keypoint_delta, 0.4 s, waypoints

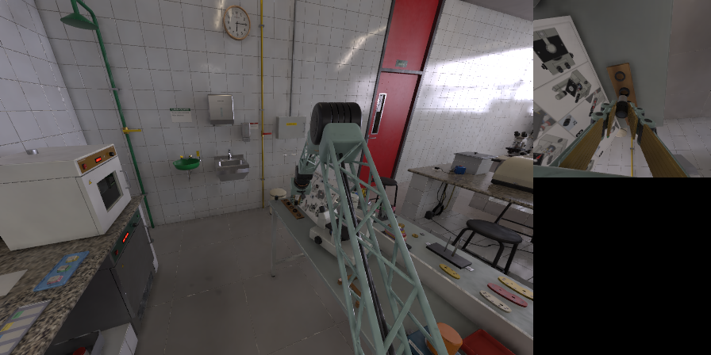R 209 615 1099, 1 84 54, -100 1 2, 28. Base. Camera 713, 0 37 93, 100 0 0

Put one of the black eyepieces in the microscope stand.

R557374434507520451536529443 B500500500
